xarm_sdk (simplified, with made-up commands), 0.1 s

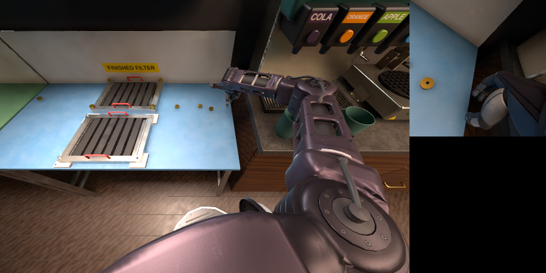R 583 -328 83, -11 5 -99, 74 -66 -11, 30, tips 13 18 104, 20 61 106, 5 61 105, -8 34 55, -18 33 50. Base. Head -20 56. Camera 118 -27 573, 53 -19 -83, -34 -94 0
arm.set_servo_cartesian([582.7, -327.6, 82.9, -173.7, 2.1, 48.5])
arm.set_gripper_position(320)
arm.move_thumb(12.6, 18.0, 104.2)
arm.move_index(19.9, 61.0, 105.5)
arm.move_middle(4.9, 60.8, 105.4)
arm.move_ring(-8.3, 34.1, 55.1)
arm.move_little(-18.1, 33.1, 49.7)
base.move(0.0, 0.0, 0.0)
head.move(-20.0, 55.9)

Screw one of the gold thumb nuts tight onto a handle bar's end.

arm.set_servo_cartesian([610.8, -296.9, 64.9, -176.4, 0.7, 58.0])
arm.set_gripper_position(391)
arm.move_thumb(12.7, 14.3, 104.2)
arm.move_index(19.8, 64.5, 105.5)
arm.move_middle(4.9, 64.3, 105.3)
arm.move_little(-17.5, 33.2, 49.0)
head.move(-19.9, 55.9)
